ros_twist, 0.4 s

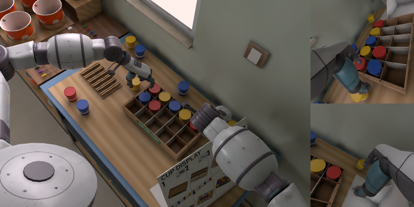R 701 -265 180, 0 0 -100, 92 -39 0, 48, tips 21 11 153, 22 105 155, 9 54 93. L 782 128 116, 0 0 -100, -47 88 0, 47, tips 22 -11 153, 22 -104 154, 9 -54 91. Camera 112 -285 1169, 49 24 -84, 48 -88 2

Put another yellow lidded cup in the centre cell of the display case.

right_twist: {linear: {x: 0.000, y: 0.000, z: 0.000}, angular: {x: 0.00, y: 0.00, z: 0.00}}
right_gripper: {position: 0.048}
right_thumb: {thumb_x: 0.000, thumb_y: 0.000, thumb_z: 0.000}
right_index: {index_x: 0.000, index_y: 0.000, index_z: 0.000}
right_middle: {middle_x: 0.000, middle_y: 0.000, middle_z: 0.000}
left_twist: {linear: {x: 0.075, y: 0.112, z: -0.021}, angular: {x: 0.00, y: 0.00, z: -0.06}}
left_gripper: {position: 0.048}
left_thumb: {thumb_x: 0.000, thumb_y: 0.000, thumb_z: 0.000}
left_index: {index_x: 0.000, index_y: 0.001, index_z: 0.002}
left_middle: {middle_x: 0.000, middle_y: 0.000, middle_z: 0.002}
